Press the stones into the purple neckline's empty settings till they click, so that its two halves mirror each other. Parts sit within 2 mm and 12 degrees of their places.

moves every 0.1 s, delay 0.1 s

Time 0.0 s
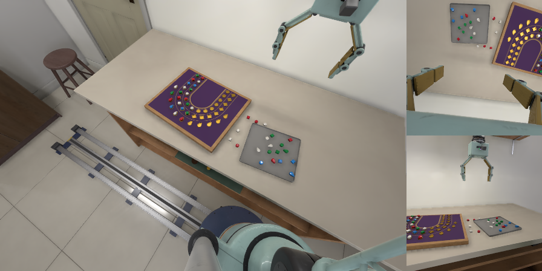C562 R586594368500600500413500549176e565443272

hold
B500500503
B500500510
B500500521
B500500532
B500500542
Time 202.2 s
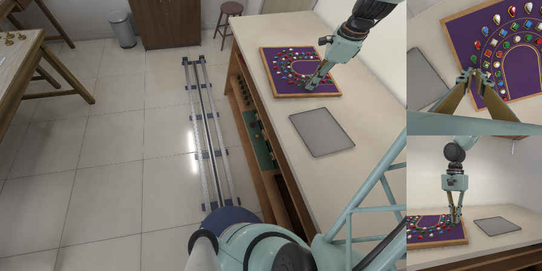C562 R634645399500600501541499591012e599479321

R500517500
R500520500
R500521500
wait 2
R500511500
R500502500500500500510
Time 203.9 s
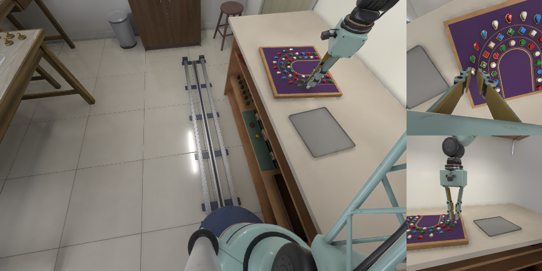C562 R634636404500600501527499596028e597476319

R498468528500477500540
R497466530500475500540
R497466529500475500540
R497468528500477500540
R498473524500480500540
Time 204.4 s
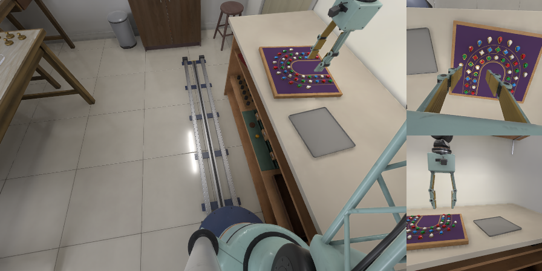C562 R632619417500600500487500599093e594477322

R498478520500483500540
R499484514501488500540
R499490509501493500540
R500495504501497500533
R500499502
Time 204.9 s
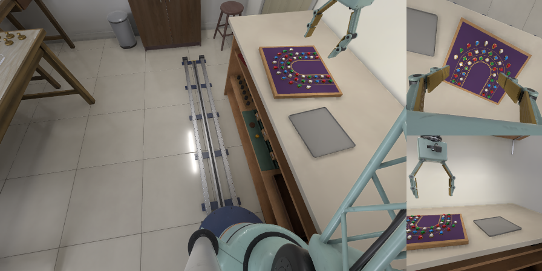C562 R632610425500600500464500593172e593479324

hold
R500500500500500500500
hold
hold
hold
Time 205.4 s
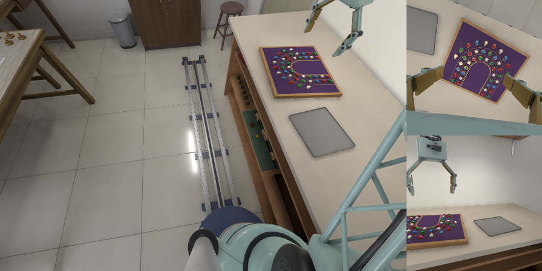C562 R632610425500600500464500593176e593479324

hold
hold
hold
hold
hold
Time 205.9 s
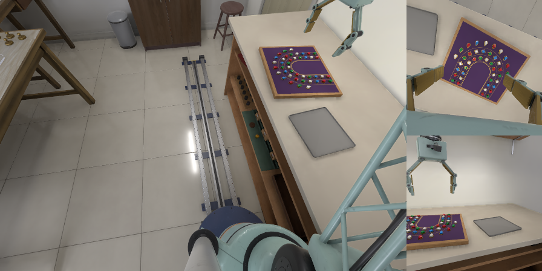C562 R632610425500600500464500593176e593479324

done
